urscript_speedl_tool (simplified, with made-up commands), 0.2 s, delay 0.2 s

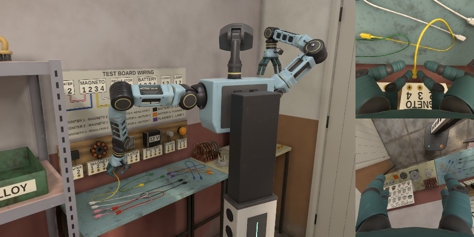R 540 67 1530, 0 100 0, -93 0 -38, 112, tips 19 -66 131, 19 66 131, -19 66 131, -19 -66 131. L -334 579 1256, -24 93 28, -76 0 -65, 29, tips 19 23 109, 19 -23 109, -19 -11 133, -19 11 133. Base. Camera 692, 0 22 98, 100 1 0

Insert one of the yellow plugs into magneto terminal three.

right: speedl(in_tool([-0.003, 0.003, 0.000, 0.00, 0.00, 0.00]), a=5)
right: rq_move(0)
right: set_thumb([0.000, 0.000, 0.000])
right: set_index([0.000, 0.000, 0.000])
right: set_middle([0.000, 0.000, 0.000])
right: set_ring([0.000, 0.000, 0.000])
left: speedl(in_tool([-0.019, 0.011, 0.012, 0.00, 0.00, 0.00]), a=5)
left: rq_move(187)
left: set_thumb([0.000, 0.000, 0.000])
left: set_index([0.000, 0.000, 0.000])
left: set_middle([0.000, 0.000, 0.000])
left: set_ring([0.000, 0.000, 0.000])
set_base([0.000, 0.000, 0.00])
